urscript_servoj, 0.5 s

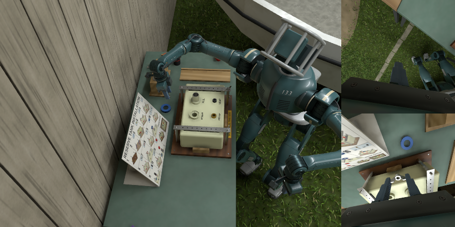R joints 116 74 -107 83 -73 104 64, 415 -465 220, -13 16 -98, -81 -59 1, 39. L joints 120 53 -106 84 -73 101 0, 491 331 291, -1 0 -100, -51 -86 0, 0. Torso joints 306. Base. Camera 1183 525 1593, -39 -50 -78, -73 68 -8
servoj([2.0173, 1.2948, -1.8749, 1.4529, -1.2826, 1.8106, 1.1193]) # right
rq_move(166) # right
servoj([2.1028, 0.9174, -1.8521, 1.4666, -1.2664, 1.7546, -0.0084]) # left
rq_move(255) # left
set_torso([0.306])
set_base([0.000, 0.000, 0.0000])

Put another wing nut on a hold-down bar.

servoj([2.0094, 1.2323, -1.8803, 1.5423, -1.2727, 1.8201, 0.8760]) # right
rq_move(189) # right
servoj([2.1035, 0.9169, -1.8517, 1.4652, -1.2659, 1.7556, -0.0092]) # left
set_base([0.000, 0.000, -0.0003])
